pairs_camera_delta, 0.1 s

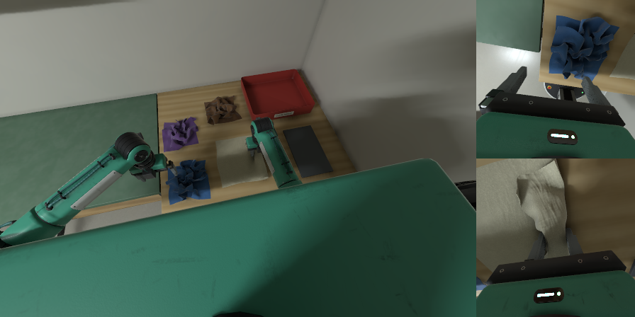R 93 -28 934, -1 47 89, 98 -18 10, 39. L -303 66 722, -1 46 89, 98 -19 10, 110. Base. Head -12 62. Camera 832, 0 -46 -89

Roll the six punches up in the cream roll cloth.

R: position x=+4 y=-1 z=+1 rotation rx=+0.4 ry=+0.3 rz=-0.6 grip=-6 | L: position x=+0 y=+0 z=+0 | base forward=+0 left=+0 turn_left=+0.0
